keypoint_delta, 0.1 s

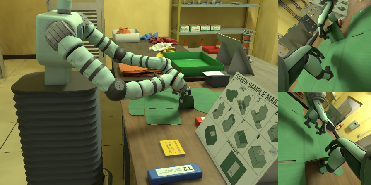R 236 523 1268, 14 98 15, 63 -21 75, 20, tips 11 17 91, 14 61 92, 5 38 62. L 226 536 1385, 15 98 -16, -74 22 63, 18, tips 15 -18 90, 14 -61 91, 5 -36 62. Base. Camera 564, 0 35 94, 100 0 0

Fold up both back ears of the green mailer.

R497518511509498513491503492t507506498i499499499m499497501 L500515492497502504503500498t499501501i500500500m500499501 B500500500
